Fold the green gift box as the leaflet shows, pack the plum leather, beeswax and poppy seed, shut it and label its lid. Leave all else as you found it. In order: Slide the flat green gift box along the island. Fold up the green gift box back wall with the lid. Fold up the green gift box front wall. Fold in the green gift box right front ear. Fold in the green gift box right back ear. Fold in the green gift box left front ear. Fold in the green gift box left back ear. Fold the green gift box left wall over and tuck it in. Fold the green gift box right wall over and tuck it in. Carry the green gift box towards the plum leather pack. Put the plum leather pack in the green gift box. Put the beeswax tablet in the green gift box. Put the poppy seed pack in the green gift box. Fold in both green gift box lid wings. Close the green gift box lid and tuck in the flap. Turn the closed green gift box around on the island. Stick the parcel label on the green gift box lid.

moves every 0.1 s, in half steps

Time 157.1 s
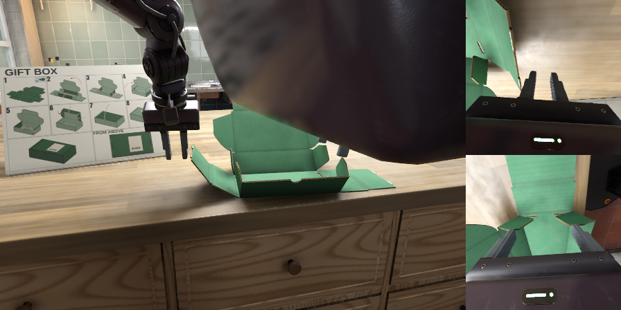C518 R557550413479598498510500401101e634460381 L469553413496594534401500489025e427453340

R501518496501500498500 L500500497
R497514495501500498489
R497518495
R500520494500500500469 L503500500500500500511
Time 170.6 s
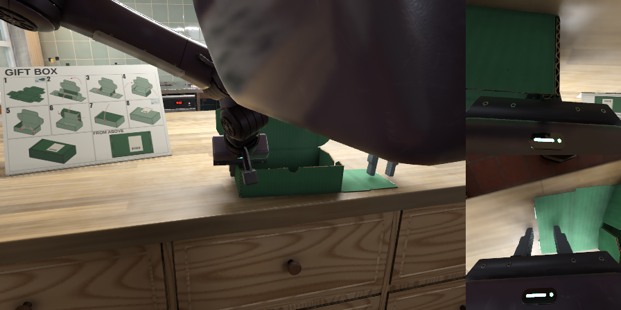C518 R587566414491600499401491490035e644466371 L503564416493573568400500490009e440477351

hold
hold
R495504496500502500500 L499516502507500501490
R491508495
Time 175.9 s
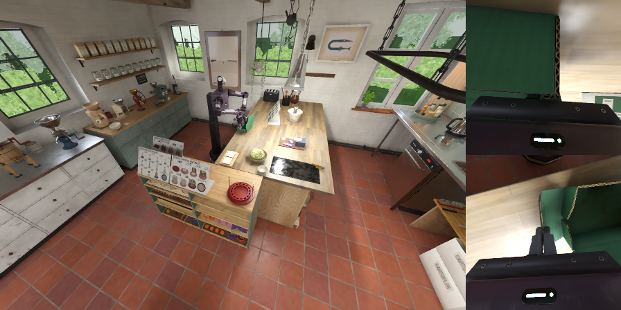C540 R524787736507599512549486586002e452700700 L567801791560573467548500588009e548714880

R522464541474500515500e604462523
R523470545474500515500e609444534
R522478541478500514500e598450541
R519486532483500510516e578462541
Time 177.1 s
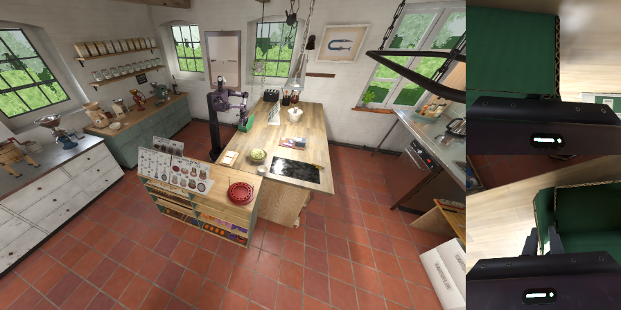C540 R529779743499600490549509587018e477687709 L567801791560573467548500588009e548714880

R482490444496500481500e427498470
R480494425494500477500e403516463
R481498417493498475500e393534466
R487504418493498475507
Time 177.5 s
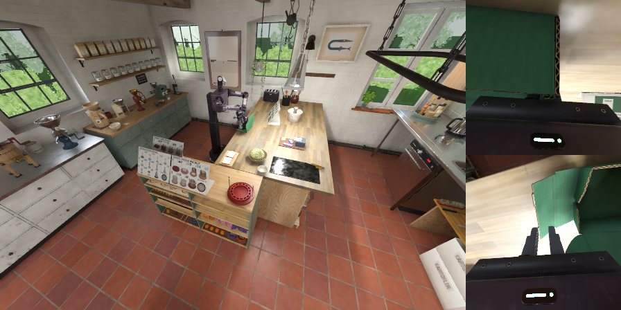C540 R525778727516598487550504587018e456690701 L567801791560573467548500588009e548714880

R496520425495500475500
R503536438494500477500
R504548462496500485500
R505552490497500492511
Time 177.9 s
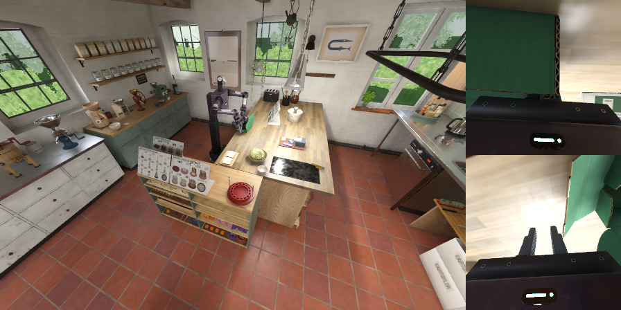C540 R525787715529594484550500587032e441698699 L567801791560573467548500588009e548714880

R510536517
R517512532500500500514
R520492536
R518484534500500500509
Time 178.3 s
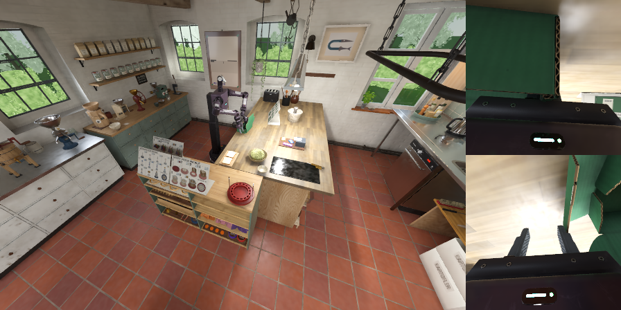C540 R528789721530594483550499587056e446697699 L567801791560573467548500588009e548714880

R515484528
R514486524
hold
hold
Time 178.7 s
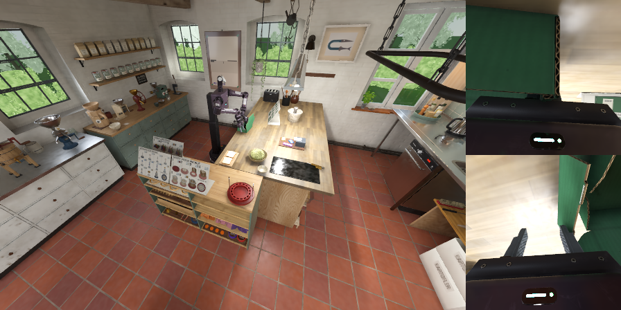C540 R530786725530594483550500587058e450696700 L567801791560573467548500588009e548714880

R502502504
hold
hold
hold
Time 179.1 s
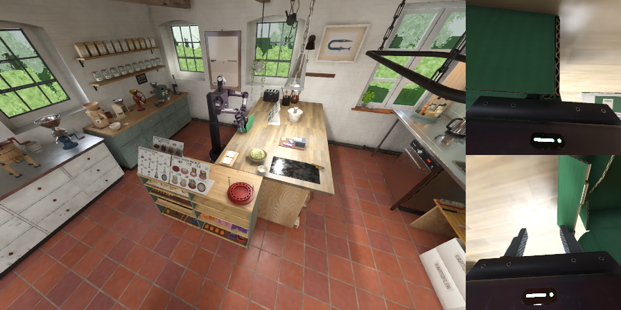C540 R530786725530594483550499587058e451696700 L567801791560573467548500588009e548714880

R496512502508498503460
R492526501515498506460
R485538504521498508460
R483546508527496511463
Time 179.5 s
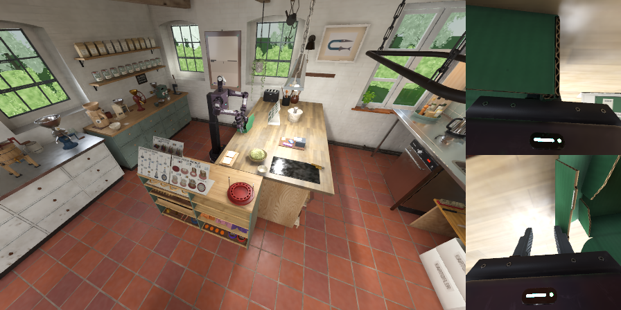C540 R528792725526596496549491587031e448698700 L567801791560573467548500588009e548714880

R484550514529496511500
R490546517527496509500
R498536518517496506500
R504526515508498503500
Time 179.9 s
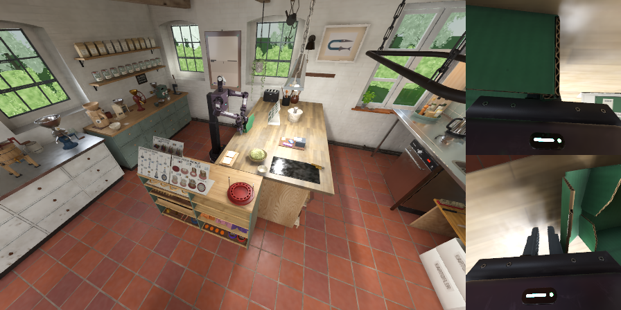C540 R527801729520597512547479586015e449700700 L567801791560573467548500588009e548714880

R507510513
R507496513
R507486511
R505482509
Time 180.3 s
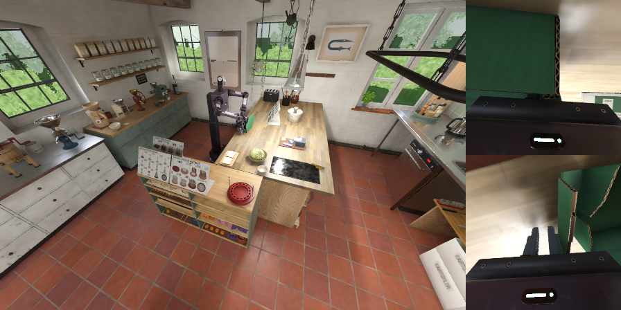C540 R528800731520597513547479586015e452700700 L567801791560573467548500588009e548714880

R505482511
R506480515
R510478517
R514478520
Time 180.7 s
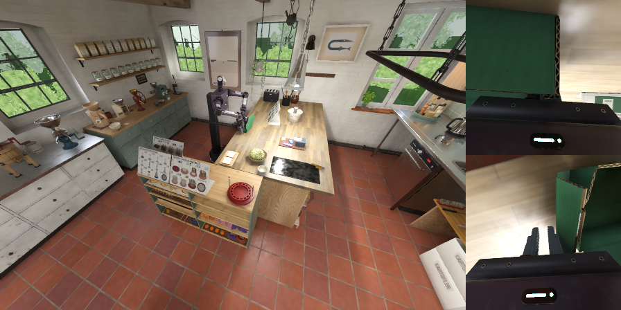C540 R530796734520597513547479586015e452699700 L567801790560573467548500588009e548714880

R514480524
R515482528
R515486528
R514488522498500500520
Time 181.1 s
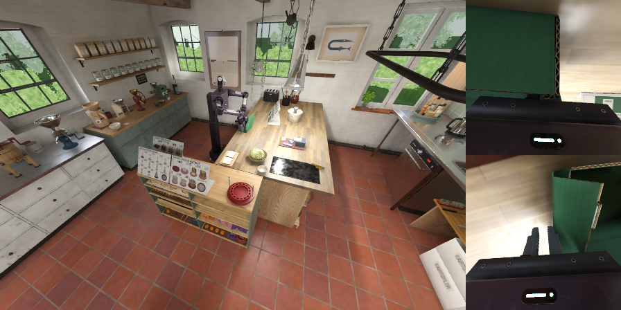C540 R533793739520597513547479586015e457698701 L567801791560573467548500588009e548714880

R506488497488502497500
R497486468479504492540
R489482449471504489540
R486480442469504489539e472492497
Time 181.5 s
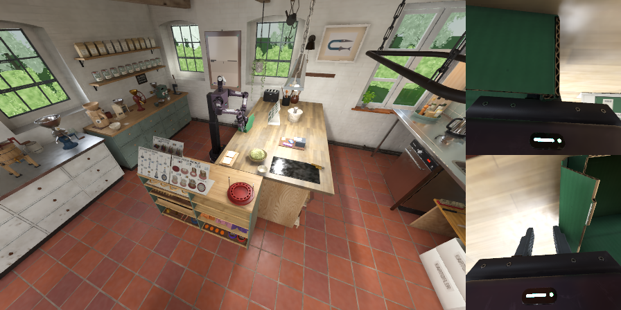C540 R532789731526596495548491587041e454697700 L567801791560573467548500588009e548714880

R489478457473504491500
R497478475481504494500
R499488490488504497500
hold
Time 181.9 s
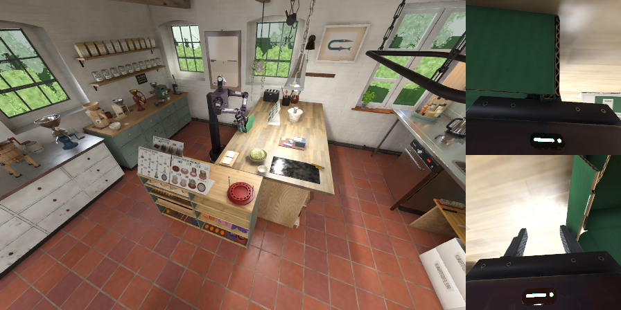C540 R531786726530594483550499586058e452696700 L567801791560573467548500588009e548715880

hold
hold
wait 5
R508490515500498500509
R517480528500496500514
